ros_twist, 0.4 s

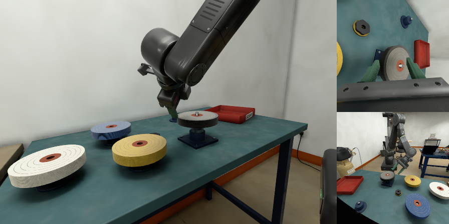R 531 106 150, 40 -64 -66, 7 -69 72, 64. Camera 201 490 243, 69 -69 -22, -72 -69 -5

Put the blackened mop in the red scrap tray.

twist: {linear: {x: -0.124, y: -0.009, z: 0.014}, angular: {x: -0.62, y: -0.18, z: 0.32}}
gripper: {position: 0.064}
